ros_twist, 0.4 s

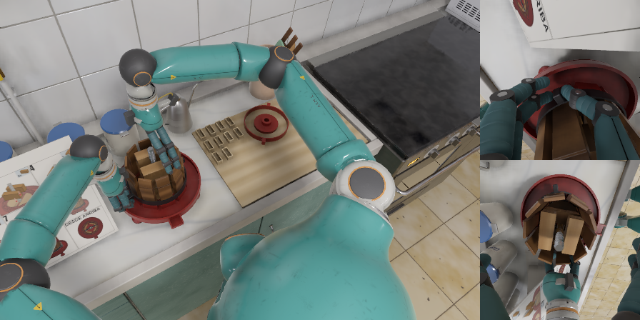R 504 -101 238, 2 5 -100, -99 15 -2, 126, tips 0 -98 129, 12 97 132, -12 97 132. L 522 -2 90, -2 -15 -99, 81 -58 7, 12, tips 0 10 145, 12 -22 147, -12 -17 146. Base. Camera 27 196 924, 33 -48 -81, -77 -63 6

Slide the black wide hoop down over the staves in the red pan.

right_twist: {linear: {x: 0.000, y: 0.000, z: 0.000}, angular: {x: 0.00, y: 0.00, z: 0.00}}
right_gripper: {position: 0.126}
right_thumb: {thumb_x: 0.000, thumb_y: 0.000, thumb_z: 0.000}
right_index: {index_x: 0.000, index_y: 0.000, index_z: 0.000}
right_middle: {middle_x: 0.000, middle_y: 0.000, middle_z: 0.000}
left_twist: {linear: {x: 0.000, y: 0.000, z: 0.000}, angular: {x: 0.00, y: 0.00, z: 0.00}}
left_gripper: {position: 0.022}
left_thumb: {thumb_x: 0.000, thumb_y: 0.021, thumb_z: 0.000}
left_index: {index_x: 0.000, index_y: 0.012, index_z: 0.000}
left_middle: {middle_x: 0.000, middle_y: -0.003, middle_z: 0.000}
cmd_vel: {linear: {x: 0.000, y: 0.000}, angular: {z: 0.000}}
